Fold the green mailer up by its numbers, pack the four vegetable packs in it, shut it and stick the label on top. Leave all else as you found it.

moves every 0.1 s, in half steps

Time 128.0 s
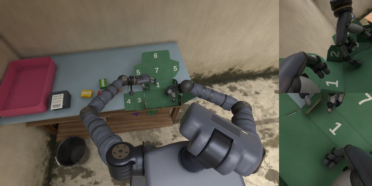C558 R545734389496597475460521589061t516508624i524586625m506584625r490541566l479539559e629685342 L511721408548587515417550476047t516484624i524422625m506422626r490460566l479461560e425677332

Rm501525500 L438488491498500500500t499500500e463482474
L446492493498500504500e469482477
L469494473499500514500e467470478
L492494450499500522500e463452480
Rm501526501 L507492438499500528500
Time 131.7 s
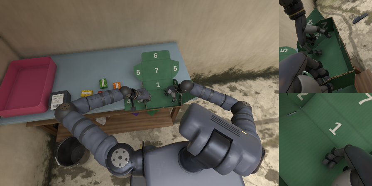C558 R545734389497597475460522589061t516508624i524586625m506584624r490541566l479539559e629685342 L500722377504599516404508473000t517457623i521445622m504443621r490460566l479461560e411652325

L499508516494502496500
Rm501521502 L497514526492502492500
L495518530490502490500
Rm501521503 L495520528490502490500e510520510
L497524526490502490500e510522510
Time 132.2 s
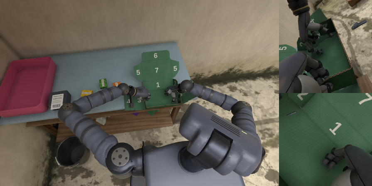C558 R545734389497597475460522589061t516508624i524586625m506584624r490541566l479539559e629685342 L499724381510599509404512474000t517456622i521444622m503442622r490460566l479461560e412655326

L497526524492502490500e510522510
L497526518e508522506
R502520500 L499524512498500498500
R502502506 L500524506
R505476514 L500526504500500498500
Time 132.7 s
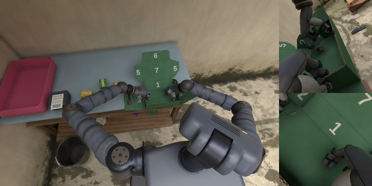C558 R546733389497597474460522589063t516508624i524586625m507587626r490541566l479539559e629684343 L499728385516599504405516475000t517455622i521443623m503441623r490460566l479461560e414660328

R505440528
R506410536m500497499
R508404544500500504500m499485499
R512418549502504510500m499483498
R517436561507510516500
